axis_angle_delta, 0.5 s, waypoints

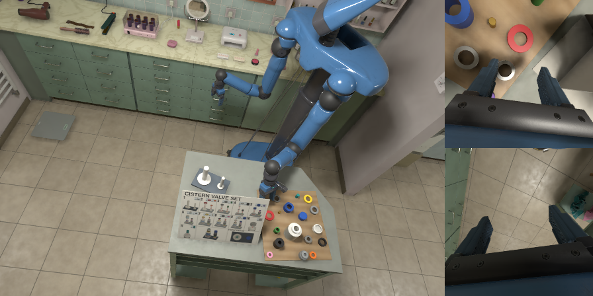R 335 -389 837, 0 0 -100, 0 100 0, 94. L 497 428 930, 12 40 -91, 99 4 15, 66. Base. Camera 1170 714 2287, -38 -41 -83, -86 49 15

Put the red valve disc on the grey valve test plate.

right position: 0.0 0.0 0.0
left position: 0.5 6.9 -1.0; rotation: 0.78 0.41 -0.46 19.4
base: 0.0 0.0 0.0
